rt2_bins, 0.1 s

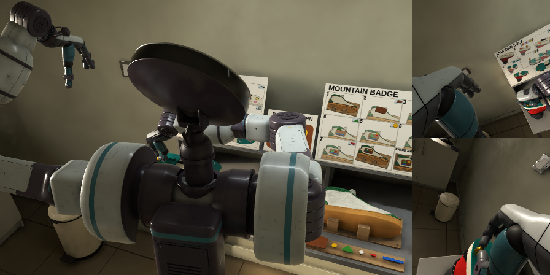R 621 375 216, 0 0 -100, 67 74 1, 0, tips 24 44 134, 28 72 137, 9 55 89. L 454 521 681, 0 0 -100, -100 0 0, 119, tips 21 14 152, 30 -130 154, 6 -130 154. Base. Camera -634 -244 1216, 79 26 -56, 24 -96 -10

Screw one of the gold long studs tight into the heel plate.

0 128 128 128 128 128 128 251 128 126 128 127 130 128 128 128 128 128 128 128 128 128 128 0 128 128 128 128 128 128 128 128 128 128 128 128
